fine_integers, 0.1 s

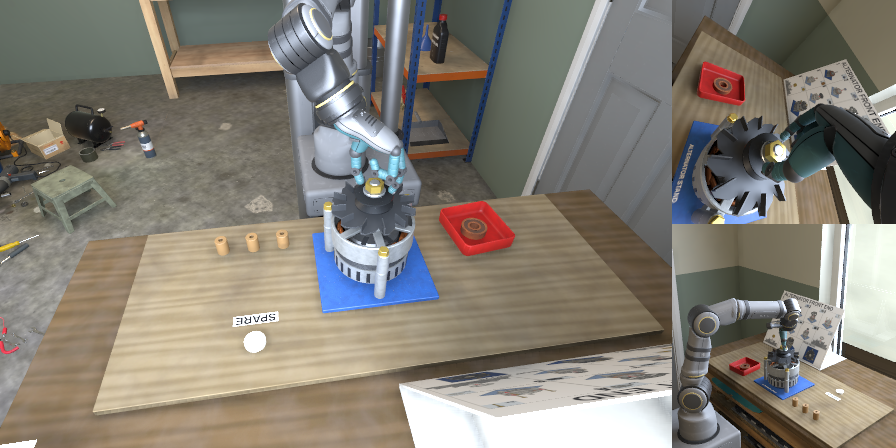R 457 -5 189, 0 0 -100, 58 82 0, 24, tips 13 14 104, 12 65 105, 6 36 62. Base. Camera 913 -127 527, -74 10 -67, 14 99 -1
45705,-501,18862,-9470,-29938,44,2430,1258,1362,10433,1236,6474,10515,551,3630,6218,0,0,0

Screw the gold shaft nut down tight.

45696,-501,18880,-9491,-29929,49,1691,1258,1854,10432,1236,5987,10515,549,3631,6229,-7,10,3
